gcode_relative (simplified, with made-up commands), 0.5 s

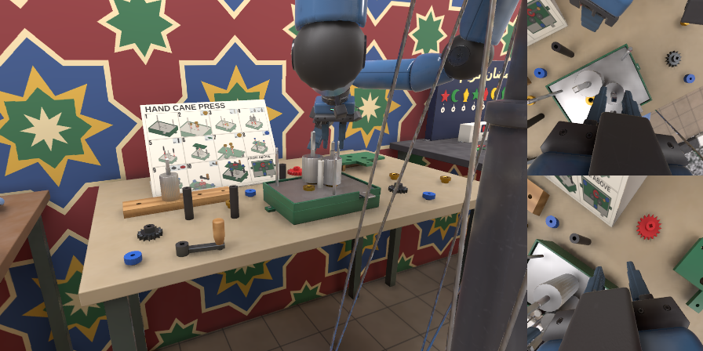R 514 -36 132, 24 24 -94, 71 -71 0, 42. L 357 4 170, 27 -21 -94, -61 -79 0, 30. Base. Camera -348 511 337, 88 -38 -29, -40 -92 -2

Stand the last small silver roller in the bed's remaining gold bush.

T2 G91 G1 X1.0 Y1.9 Z23.6 A0.0 B0.0 C0.2 S30.3
